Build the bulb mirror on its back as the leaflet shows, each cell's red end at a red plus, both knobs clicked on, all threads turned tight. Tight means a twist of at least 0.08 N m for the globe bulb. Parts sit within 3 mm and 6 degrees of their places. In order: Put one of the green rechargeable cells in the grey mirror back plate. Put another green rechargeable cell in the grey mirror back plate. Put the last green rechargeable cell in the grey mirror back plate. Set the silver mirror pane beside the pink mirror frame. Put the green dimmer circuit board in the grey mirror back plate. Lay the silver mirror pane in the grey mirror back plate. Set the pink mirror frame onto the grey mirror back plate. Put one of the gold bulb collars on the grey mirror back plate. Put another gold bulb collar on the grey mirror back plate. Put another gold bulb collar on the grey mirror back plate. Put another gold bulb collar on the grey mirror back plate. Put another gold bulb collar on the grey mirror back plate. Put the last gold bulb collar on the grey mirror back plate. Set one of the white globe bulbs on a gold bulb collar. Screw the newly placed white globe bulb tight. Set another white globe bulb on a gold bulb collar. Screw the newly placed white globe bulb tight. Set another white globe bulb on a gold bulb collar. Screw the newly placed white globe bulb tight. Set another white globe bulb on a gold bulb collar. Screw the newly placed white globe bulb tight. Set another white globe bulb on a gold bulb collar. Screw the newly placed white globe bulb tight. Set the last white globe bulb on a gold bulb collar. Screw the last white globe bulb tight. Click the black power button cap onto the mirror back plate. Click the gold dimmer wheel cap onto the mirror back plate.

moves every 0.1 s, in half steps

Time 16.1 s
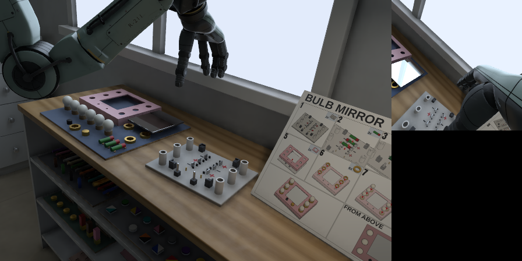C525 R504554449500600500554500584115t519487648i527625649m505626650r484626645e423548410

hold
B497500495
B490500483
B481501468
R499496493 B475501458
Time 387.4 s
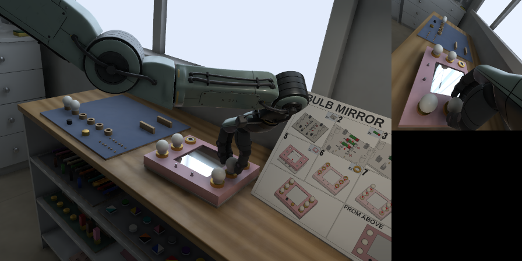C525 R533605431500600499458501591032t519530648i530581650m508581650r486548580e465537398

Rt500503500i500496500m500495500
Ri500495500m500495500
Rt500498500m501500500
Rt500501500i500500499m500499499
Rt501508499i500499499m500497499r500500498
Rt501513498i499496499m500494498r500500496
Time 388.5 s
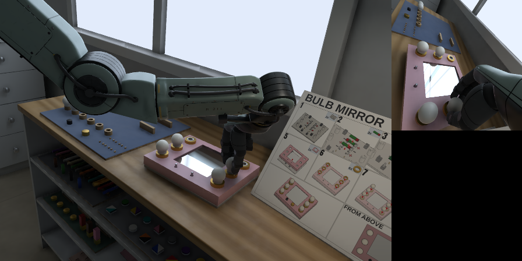C525 R533605431500600499490501599026t519532648i530577650m508578650r486548573e457547396

R500500500500564500500t501513497i499494498r500501497
R500500500501572498500r500501497
R500500500501574498500r500501497
R500498500500572500500
R500498500498570499500
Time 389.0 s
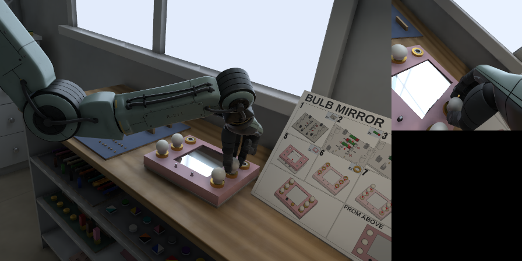C525 R533605431499600500555501583026t520532648i530577650m508577650r486550568e438562396

R500498500500570497500t500513497m500493497r500502499
R498498499500568497500
R498498499500564500500
R500498500500564500500
R500498500498564499500
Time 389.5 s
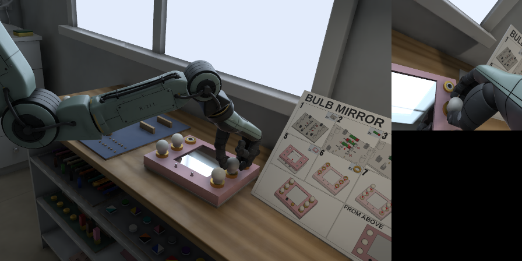C525 R533605431500600500594500533026t519533648i530577650m508577650r486552568e425569399

R500498500498564499500
R500498500498564499500
R498498499500564500500
R498498499500566500500
R498498499498566499500
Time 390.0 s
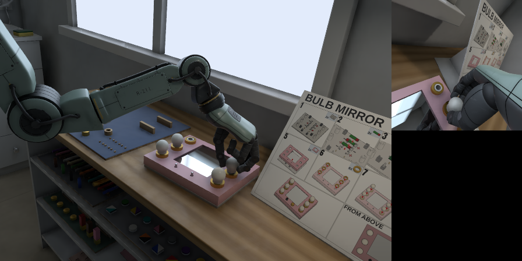C525 R533605431500600500596500471026t519533648i530577650m508577650r486552568e423569405

R500498500498568499500
R500498500499572502500
R498498499499574502500
R498498499500576500500
R497496500500578500500
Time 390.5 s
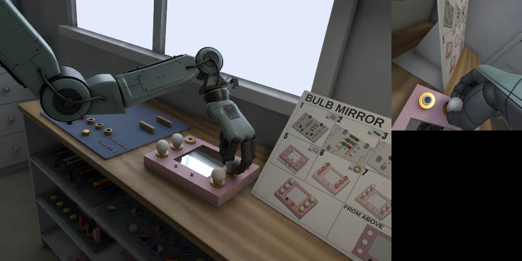C525 R533605431501600500553500415026t519533648i530577650m508577650r486552568e434561416

R497496500499574502500t500510498i500495499m500494498
R500498500499548502500t500504499i500498499m500498499
Rt500499500i499500500m500501500
R497498500500502500500i499501500
Rt500499500i500501500
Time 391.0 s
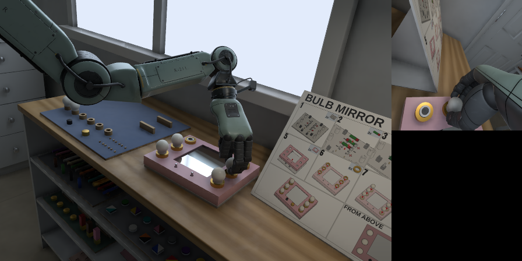C525 R532605431500600500526500403030t520530649i531579650m508579650r486552568e443553421

Ri500501500m500501500
R500500500t499498500i500502500m500503500
Rt499497500i500503500m500503500
hold
Rt500497500i500504500m500504500r500498504
Rr500497507
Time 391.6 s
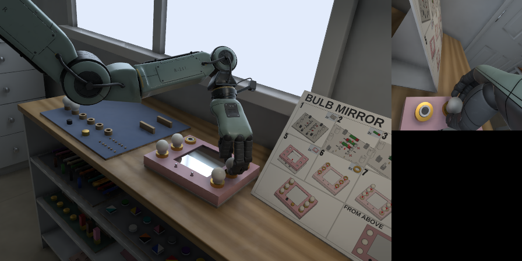C525 R532605431500600500526500403038t519527649i531584650m508584650r486551570e443553421

Rt500499500r500497508
Ri500501500r500499507
Rr500500505
R500500500500484500500r500500503
R500500500500452500500
